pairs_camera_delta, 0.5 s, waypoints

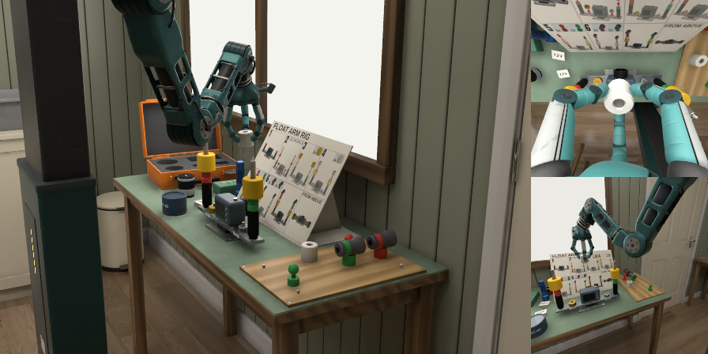R -56 -115 1787, 7 95 31, -2 31 -95, 35, tips 0 -27 152, 22 13 152, -22 13 152. Base. Camera 635, 0 -96 -27

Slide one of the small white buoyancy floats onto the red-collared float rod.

position x=-130 y=-57 z=+81 rotation rx=-2.7 ry=-10.0 rz=+0.8 grip=-15 thumb thumb_x=+0 thumb_y=+10 thumb_z=-4 index index_x=-12 index_y=-8 index_z=-6 middle middle_x=+13 middle_y=-7 middle_z=-5 | base forward=+0 left=+0 turn_left=+0.0
